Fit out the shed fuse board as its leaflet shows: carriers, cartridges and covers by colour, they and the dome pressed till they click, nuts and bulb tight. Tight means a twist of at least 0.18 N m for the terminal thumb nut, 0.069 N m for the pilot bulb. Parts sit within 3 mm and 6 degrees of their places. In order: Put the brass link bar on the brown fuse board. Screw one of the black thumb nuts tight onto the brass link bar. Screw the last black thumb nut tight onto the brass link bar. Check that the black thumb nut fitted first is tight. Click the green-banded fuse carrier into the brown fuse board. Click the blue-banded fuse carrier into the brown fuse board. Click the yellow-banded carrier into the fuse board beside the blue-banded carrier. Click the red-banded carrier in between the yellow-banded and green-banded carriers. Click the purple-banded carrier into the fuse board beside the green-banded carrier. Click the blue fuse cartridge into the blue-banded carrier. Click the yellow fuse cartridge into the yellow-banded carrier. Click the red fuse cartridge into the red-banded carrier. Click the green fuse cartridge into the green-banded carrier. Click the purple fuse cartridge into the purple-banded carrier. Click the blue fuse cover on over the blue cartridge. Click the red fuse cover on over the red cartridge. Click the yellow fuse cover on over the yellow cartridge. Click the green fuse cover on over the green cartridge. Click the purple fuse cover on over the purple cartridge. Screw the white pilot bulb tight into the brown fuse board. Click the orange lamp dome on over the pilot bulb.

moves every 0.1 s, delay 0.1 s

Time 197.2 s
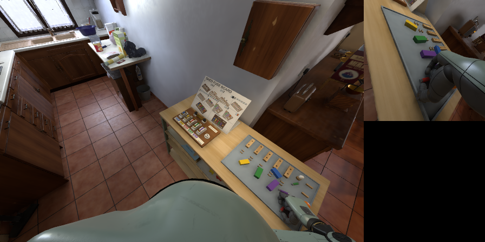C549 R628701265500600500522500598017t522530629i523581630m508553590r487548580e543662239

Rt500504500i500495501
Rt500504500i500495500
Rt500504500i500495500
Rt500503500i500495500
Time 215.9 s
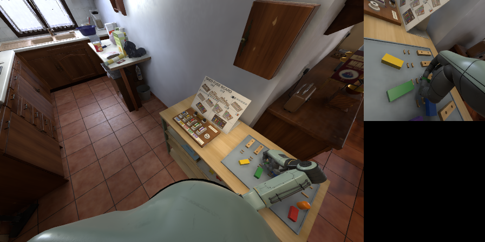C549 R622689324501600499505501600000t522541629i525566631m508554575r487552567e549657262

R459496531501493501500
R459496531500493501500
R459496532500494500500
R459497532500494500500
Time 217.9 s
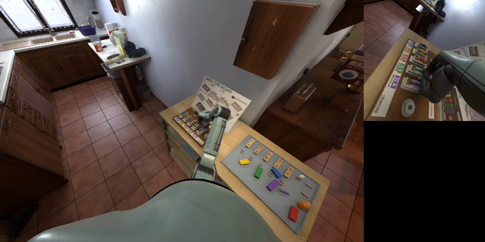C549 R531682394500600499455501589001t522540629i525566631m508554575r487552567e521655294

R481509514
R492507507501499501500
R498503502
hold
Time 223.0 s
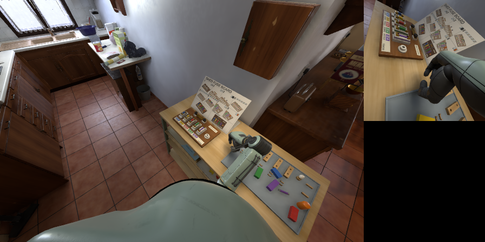C549 R582681343500600501503499600006t523538629i524574631m507552589r487549579e528665263

R538505462499510500500
R539505462499510500500
R539504462500511499500
R539504462500511499500
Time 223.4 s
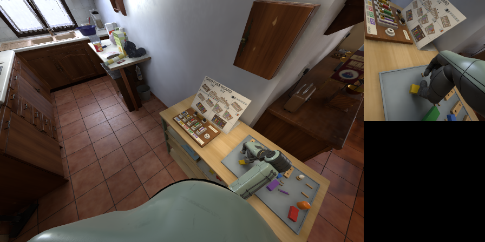C549 R599683326500600500519500598006t523538629i524574631m507552589r487549579e532665258

R538505463499511500500
R538504463499511500500
R539504463499510499500
R539504462499510499500
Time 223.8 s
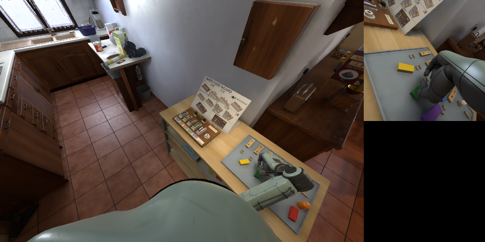C549 R616685310499600501535500594006t523538629i524574631m507552589r487549579e538664253

R538504462499511499500
R538504463499511499500
R538505463500510499500
R537506464500510499500
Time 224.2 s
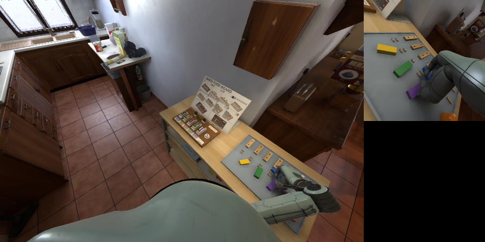C549 R633687293500600500549500587006t523538629i524574631m507552589r487549579e545661249

R528511472499508500500
R518513482499505500500
R508509492
hold
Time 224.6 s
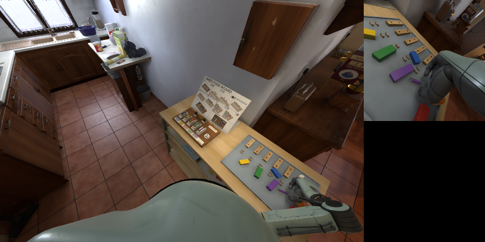C549 R644692282499600500558500582006t523538629i524574631m507552589r487549579e549659246

R500500501500501499500
hold
hold
Rt500498500i500502500
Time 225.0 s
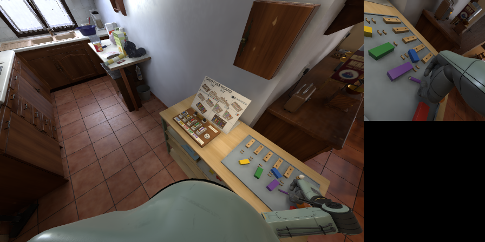C549 R644692282500600500558500581006t523538629i524574631m507552589r487549579e549659246

Rt499496500i499504500
hold
Rt500498500
hold
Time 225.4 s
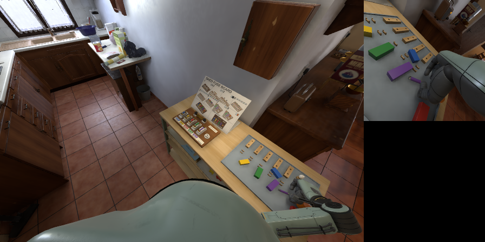C549 R644692282500600500558500581011t522535629i523578631m507552589r487549579e549659246

hold
R496506502
R493513505
R493517505
R494517504
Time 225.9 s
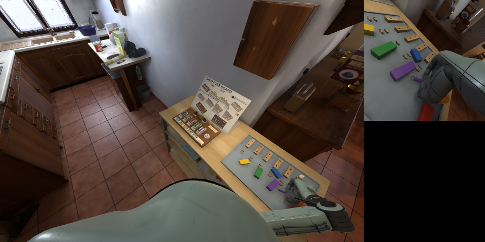C549 R642696283500600500558500581011t522535629i523578631m507552589r487549579e547660247

R497515503
R499511501
R500506500
hold
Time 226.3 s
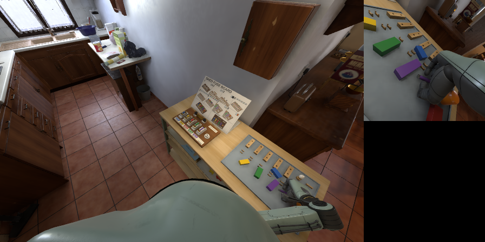C549 R641701284500600500558500581011t522535629i523578630m507552589r487549579e544662247

hold
Rt500502500i500499501
Rt500505500i501496501
hold
Ri501495500
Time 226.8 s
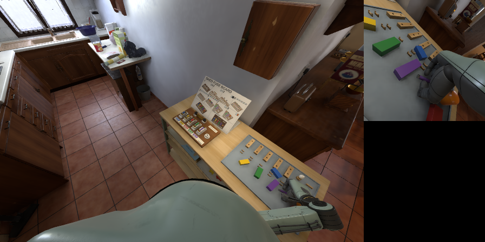C549 R642701284500600501558500581006t522539629i524575630m507552589r487549579e545662247

Ri500495500
Ri500495500
Rt500501500i500496501
Rt500503500i500496501
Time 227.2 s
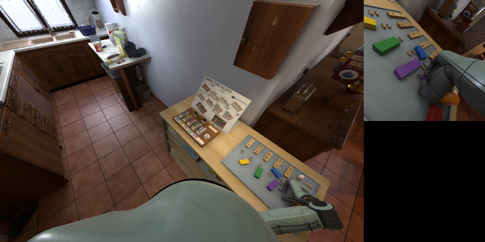C549 R642701284500600500558500581001t522540629i524570630m507552589r487549579e545662247

Rt500504500i500496501
Rt500500499i500499500
Rt500502498i500498498m500501499r500500499
Rt501503498i501497498m501500496r500500496
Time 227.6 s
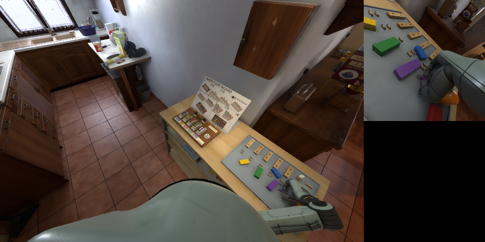C549 R642701284500600500558500581000t522541629i524568630m507552589r487549579e545662247

hold
Rt500504499i500496499m500500496r500500496
R499501500m500500496r500500497
Rm500500496r500500497
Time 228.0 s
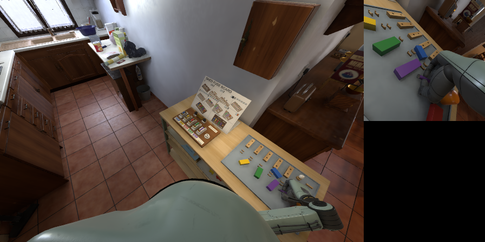C549 R641701284500600500558500581000t522542628i525568630m508552584r487549574e544662247

Ri501496499m500500496r500501497
R499500500m500500496r500501497
R499497500
R500492500t501504498m500500496r500501497
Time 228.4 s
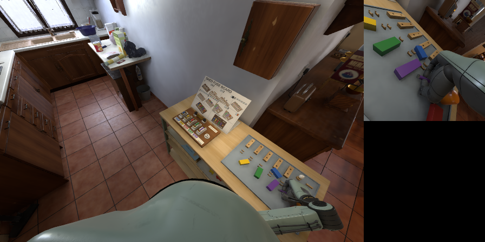C549 R641701284500600500558500581000t522542629i525567630m508552579r487550571e544662247

R501485500
R499479502500499500500
R491475509500496500500t500505498i500496498m500502499r500501498
R482475518500492500500
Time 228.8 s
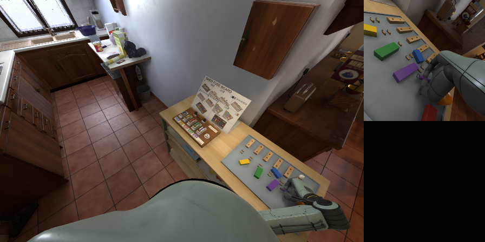C549 R640692286500600500556500583000t523542628i525567631m508553576r487551568e545661247

R472482527499490500500
R466491533500489500500
R463496536500488501500
R463497537500488501500
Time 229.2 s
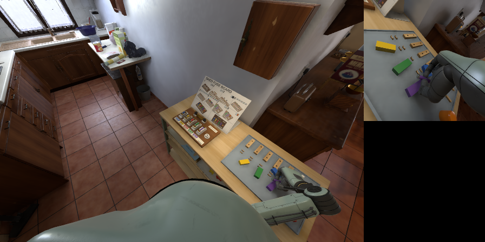C549 R628687297501600500544500590000t522542628i525567631m508554576r487551567e542663250

R463498536500488501500
R463498536500488501500
R463497537501488501500
R463497537501488501500
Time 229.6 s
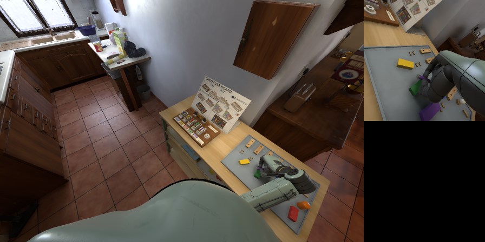C549 R609686315501600499525500597000t522542628i525567631m508554576r487551567e535665255

R463497536501488501500
R463497536500488501500
R463498537500488500500
R463497537501488500500
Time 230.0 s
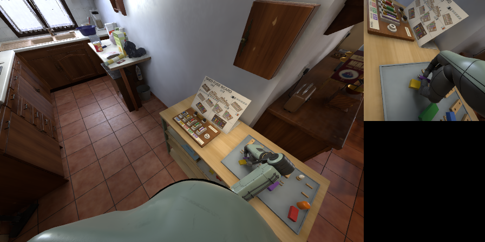C549 R593685332501600499507501600000t522542628i525567631m508554576r487551567e531665260

R463497536501488501500
R463497536501488501500
R463498536501488501500
R463497536501488501500
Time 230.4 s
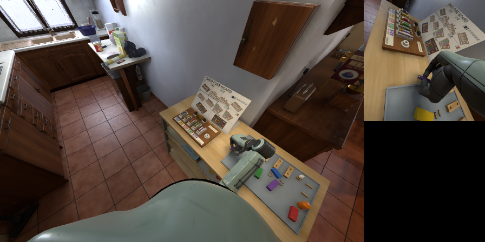C549 R576684348500600500488501599000t522542628i525567631m508554576r487551567e528665266

R464497536500488500500
R463497537500488500500
R463497537501488501500
R464497536501488501500
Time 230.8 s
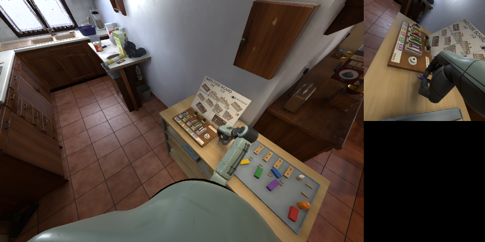C549 R560682364500600499470501595000t522542628i525567631m508554576r487551567e527662275

R464497536501488501500
R463497536501489500500
R463498536501489500500
R465500535501489501500
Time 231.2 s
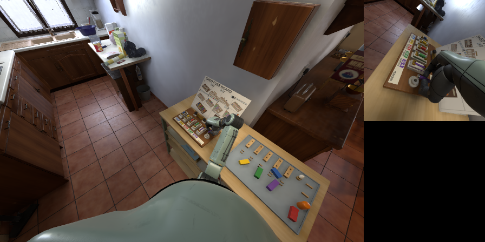C549 R543681380501600499453501588000t522542628i525567631m508554576r487551567e525658286

R474505527501491501500
R484509517501494500500
R493507508t502504499i501495498
hold
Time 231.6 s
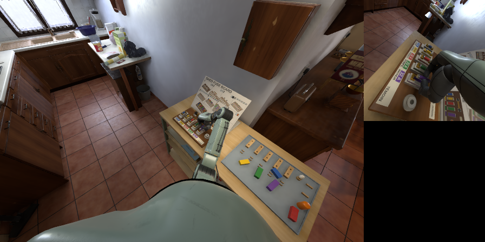C549 R535684388500600499445501583000t522542628i525567631m508554576r487551567e523655292

hold
hold
R500500500
hold
hold
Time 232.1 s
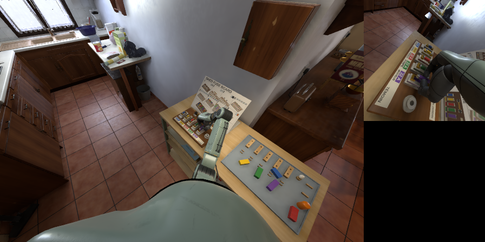C549 R535684388500600500445500584000t523542629i525567631m508554576r487551567e523656291

R500504500500499500500
R500507501
R500507502500499500500
R500505502
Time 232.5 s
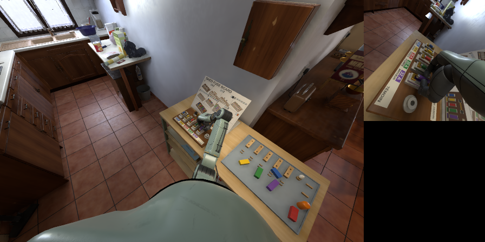C549 R535687388500600500444500583000t523542629i525567631m508554576r487551567e523656291

R499503501
R497502499
R498502497
R499502497
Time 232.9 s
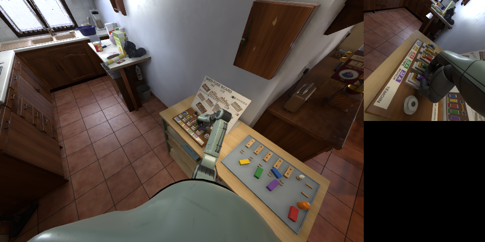C549 R534688388500600500444500583000t523542629i525567631m508554576r487551567e523656291

R501502498
R502503499
R501503500
R500502501
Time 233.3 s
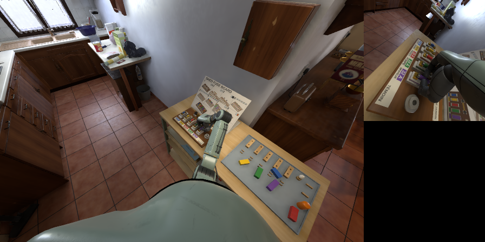C549 R535689388500600500444500583000t523542629i525567631m508554576r487551567e523656290

R499501502
R498502503
R499504501
R500505500
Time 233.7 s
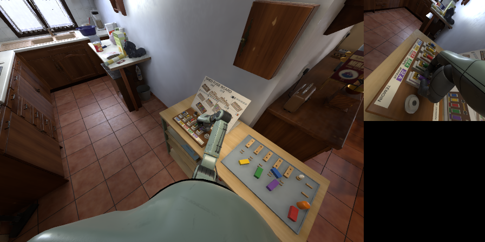C549 R535689389500600500444500583000t523541629i525566630m508554576r487551567e523656291

R500505500
hold
Rt499505499
hold
Rt499504499i500497498
R500503499t500501500i500499500
R501502499t501500500i500501500
R501502499t501499500
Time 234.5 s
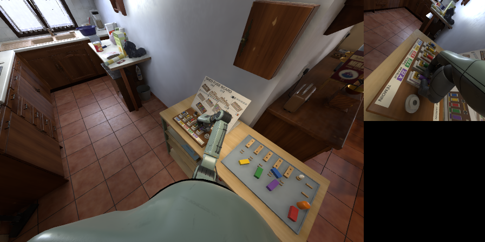C549 R535689388500600500444500583000t523541628i525567630m508554576r487551567e523656291

R501501498t500498500
R501498499t500498500i500501500
R500494499t500496500i500502500
R500487499t500497500i500503500
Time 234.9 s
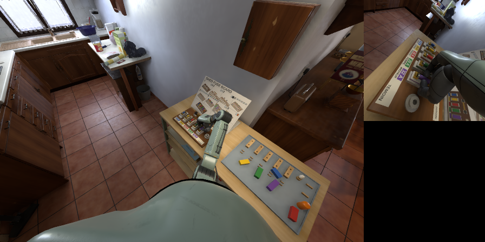C549 R535688387500600500444500583004t523539628i525569630m508554576r487551567e523656290

R501480499500501500500t500499500
R505471497500505500500t500501500i500503500m500499504r500499504
R508468495500508500500i499503500m500500507r500498506
R506479496500506500500t499501500m500500507r500499506
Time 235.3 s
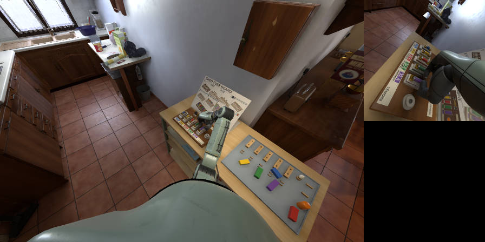C549 R537676386500600500450500586006t523538628i524573630m508553579r487550570e524655291

R502493498m500500507r500499507
Rm500499506r500499506
Rr500499505
Rm500501502r500499503
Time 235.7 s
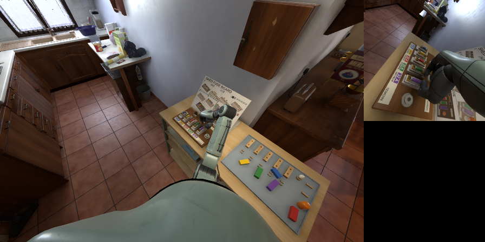C549 R538675386500600500451500587006t522538628i524574630m508553587r487549578e524655292

Rt500496506i500504506m499501505
Rt500483516i498520517m498505526r500500501
Rt501464520i500537519m498529551
Rt498458514i506540512m499558555
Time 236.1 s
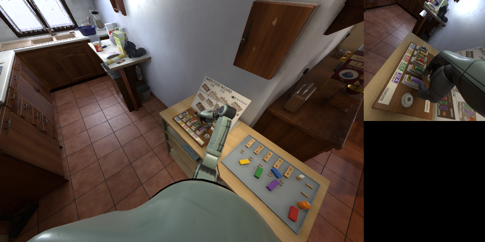C549 R538675386500600500451500587035t523522644i522595647m506557615r487548580e524655292

Rt499467505i505527503m502568536
Rt497482499i506511500m502542511
Rt498493498i504506499m502521500
hold
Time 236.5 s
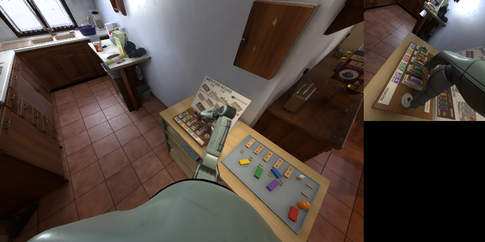C549 R538675386500600500451500587114t520488648i530622650m508621650r487548580e524655292

R502500499500501500500t499502501i501500500m500498500
R513501490500506500500t500506501i500495500m500491500
R526502480500512500500t500509501i500491500m500488500
R534503474500516501500t500511500i500489500m500489500
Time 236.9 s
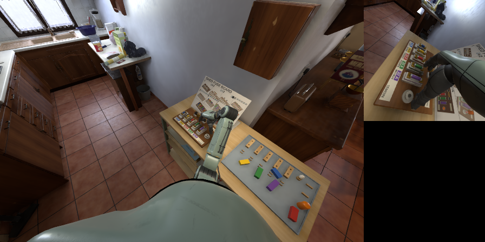C549 R543675381500600500460500591105t519492649i531618650m508616650r487548580e525657288

R537503472500518500500i500490500m500489500
R538503472500518500500t500506499i500490500m500489500
R538503472499518500500t500504499i500489500m500489500
R538504471499519500500t500507500i500489500m500489500
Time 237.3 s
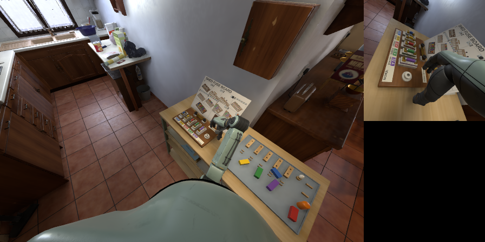C549 R558676371499600501483499598084t519502649i531607650m508604650r487548580e526661280

R538503471499519499500t500509500i500489500m500489500
R538503471499519499500t500510500i500489500m500488500
R538503472500519499500t500510500i500489500m500490500
R538504472500519499500t500510500i500495500m500495500
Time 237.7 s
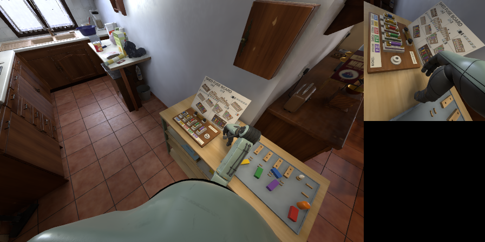C549 R577678356500600501516499599057t519513649i531591650m508588650r487548580e527664270

R538503472499519500500t500510500i500495500m500497500
R538503472499519500500t500510500i500496500
R538503472499518499500t500501500i500497500m500497500
R538503471499518499500t501504499i500495499m500496499r500500497
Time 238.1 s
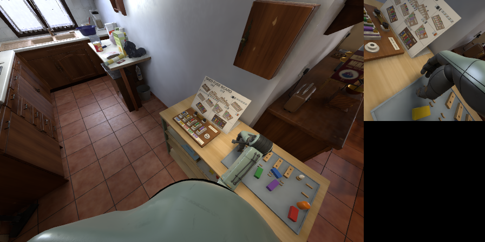C549 R594679344499600500543500590042t519524649i531586650m508585650r487548580e529665266

R537503472499519499500t500502500i500499500m500501500r499500500
R538503472500519499500t500503500i500499500m500501500r500500501
R538503472500519499500t500506499i500499500m500499500r500500499
R538503471499519499500t500501500i500501500m500501500r500500501
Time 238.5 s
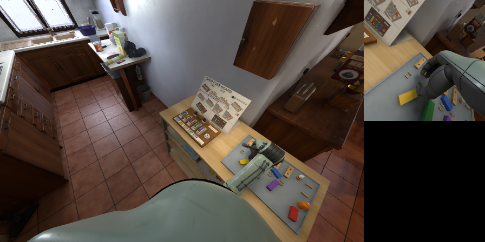C549 R611681331500600501567500574039t519527649i531584650m508584650r487548579e532664263

R538503472499519500500
R538503472500519500500
R538503472500519499500
R538504472499519499500
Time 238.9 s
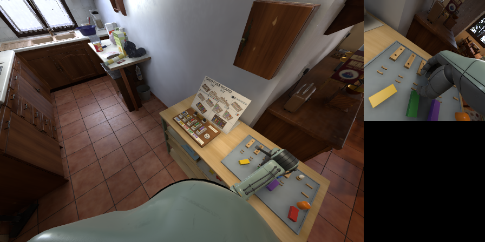C549 R627682319499600501586500552039t519527649i531585650m508586650r486548580e537663261

R537505473499518499500
R529509479499514499500
R520513486499510499500
R510509493499506499500
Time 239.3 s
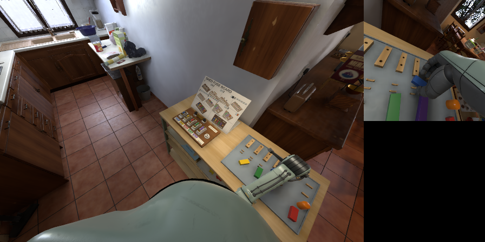C549 R639685309499600500594501533039t519527649i531585650m508586650r486548580e541661261

hold
R499500501500500499500
hold
R500500500
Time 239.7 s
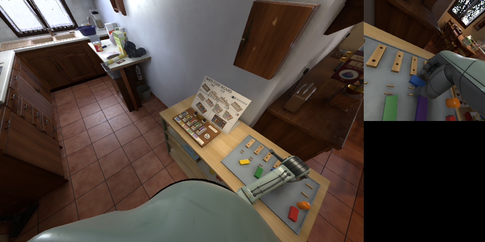C549 R641687308500600500595500530039t519527649i531585650m508586650r486548580e541661261

hold
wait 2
R501508500
R501517500500499500500
R500518500
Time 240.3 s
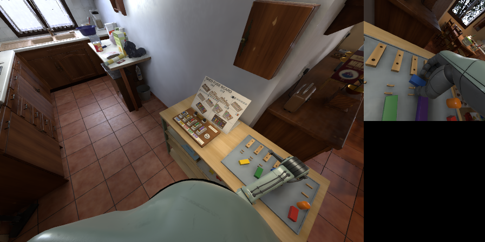C549 R642690308500600500595500531040t519527649i531585650m508586650r486548580e541662260

R500514500
R500507500
hold
hold
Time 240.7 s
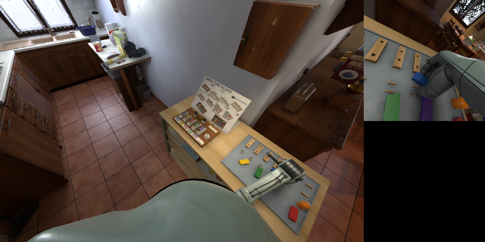C549 R642694308500600500595500531039t519527649i531585650m508586650r486548580e540662260

Rt500502500i500499500m500499500
Rt500505500i500495500m500495500
Rt500505500
Rt500505500i500495500m500495500
Rt500504500i500495500m500495500
Rt500504500i500495500
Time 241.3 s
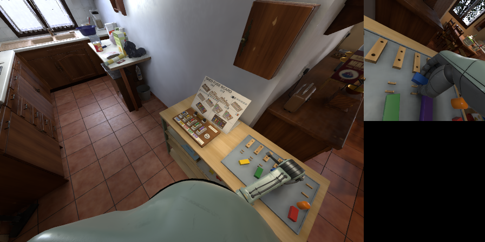C549 R642694308500600500595500531029t519532649i531580650m508580650r486548580e540662260

Rt500505500i500495500m500495500
Rt500500499i500499500m500495500
Rt501506498i500498499m500498499r500500499
Rt502516496i499493498m500495498r500500497
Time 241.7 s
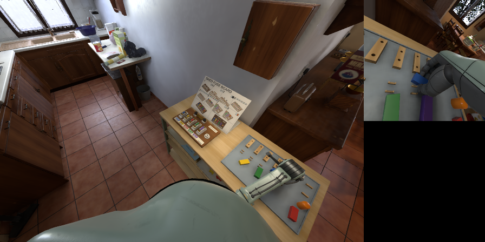C549 R642694308500600500595500531024t519533649i531576650m508577650r486548580e540662260

Rt502525493i498489497m499492496r500500496
Rt502526492i498488496m499489495
Ri498486496m499488495r500500496
hold
